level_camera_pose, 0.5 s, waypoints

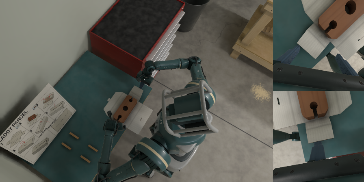R 147 1442 684, -19 94 -29, -85 -1 52, 0. L -22 1434 375, 12 98 16, 99 -12 4, 110. Base. Camera 1491, 7 91 41, 100 -8 0
R537860421481594471415499552000 L494858344512598516599488504110 B500500500

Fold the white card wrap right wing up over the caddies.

R533855416475588460415499553000 L496850358516595526575471560110
